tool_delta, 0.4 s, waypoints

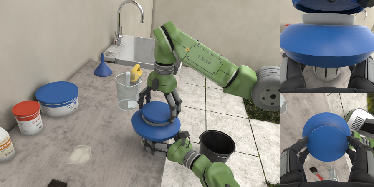R 89 439 587, 0 100 0, 82 0 -58, 97, tips 19 -55 147, 18 58 148, -18 60 147, -18 -59 147. L 90 541 579, -65 6 76, 76 0 65, 86, tips 18 51 146, 18 -50 146, -18 -50 147, -18 51 146. Camera 608, 3 54 84, 100 -6 0

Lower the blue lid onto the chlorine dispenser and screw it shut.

R500497515500500500485t499545493i503436485m503433485r503567484 L500500500500500500485t500455490i500564477m500563478r500437478
